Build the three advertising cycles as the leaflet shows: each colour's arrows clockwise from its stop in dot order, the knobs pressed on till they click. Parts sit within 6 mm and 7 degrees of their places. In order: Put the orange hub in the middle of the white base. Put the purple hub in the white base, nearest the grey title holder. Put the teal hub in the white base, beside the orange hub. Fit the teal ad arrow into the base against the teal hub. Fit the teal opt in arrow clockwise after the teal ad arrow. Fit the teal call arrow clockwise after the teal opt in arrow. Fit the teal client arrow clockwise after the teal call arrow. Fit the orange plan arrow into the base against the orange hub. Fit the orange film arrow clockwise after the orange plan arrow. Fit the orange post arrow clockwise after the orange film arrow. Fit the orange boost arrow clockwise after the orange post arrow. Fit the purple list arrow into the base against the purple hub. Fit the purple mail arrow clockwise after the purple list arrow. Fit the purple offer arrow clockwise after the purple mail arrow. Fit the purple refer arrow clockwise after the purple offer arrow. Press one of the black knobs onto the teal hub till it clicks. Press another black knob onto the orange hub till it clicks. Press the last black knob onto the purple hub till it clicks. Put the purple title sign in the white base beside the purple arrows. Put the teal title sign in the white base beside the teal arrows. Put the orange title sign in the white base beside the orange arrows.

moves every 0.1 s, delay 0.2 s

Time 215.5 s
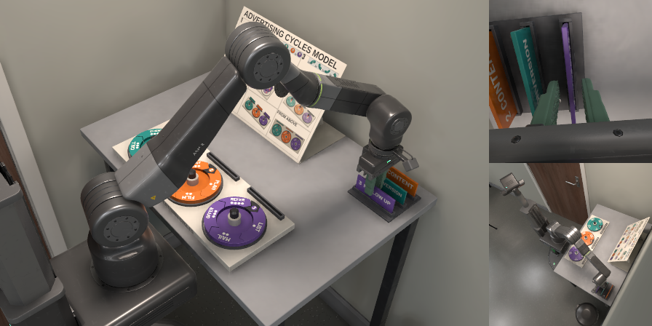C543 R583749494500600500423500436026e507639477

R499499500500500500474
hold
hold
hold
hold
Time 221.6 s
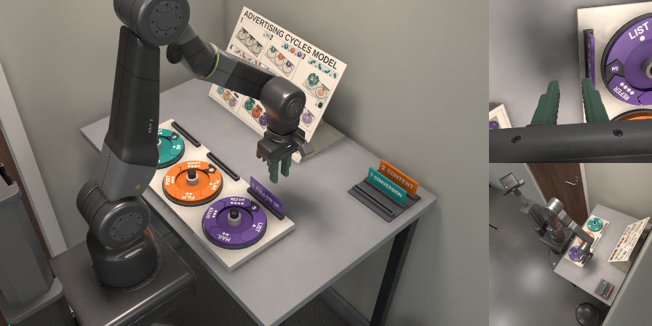C543 R526733490500600500423500436026e465609466

R565499510
R565500510500501499500
R564500510
R563500510500501499500
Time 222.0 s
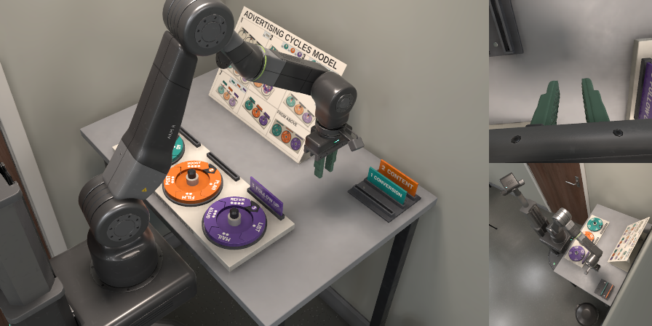C543 R554733495499600500422499437026e483619472

R562499510
R552499508
R536499505
R520499503
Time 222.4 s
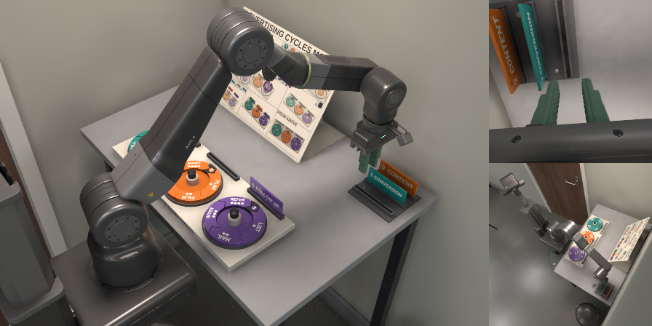C543 R581733499499600500422499438026e501633477

hold
hold
hold
R499499500
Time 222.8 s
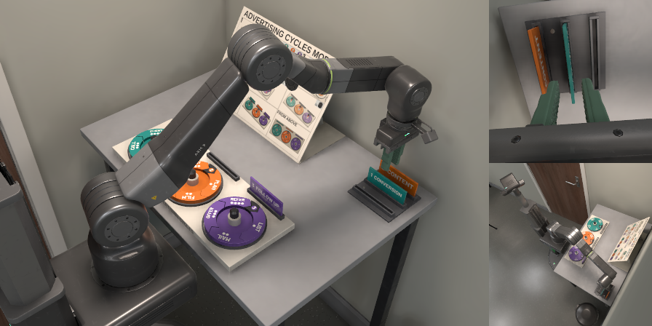C543 R592733501499600500422500438026e508641479

R499503501
R499510501500499500500
R498517502500498500500
R498522502
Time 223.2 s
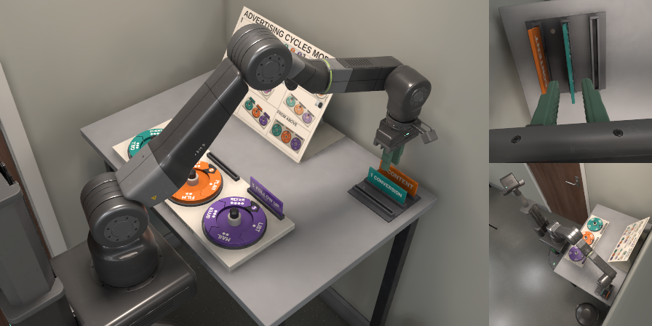C543 R592734501500600500421500438026e508641479

R499524501
R499523500
R499518500
R498511500
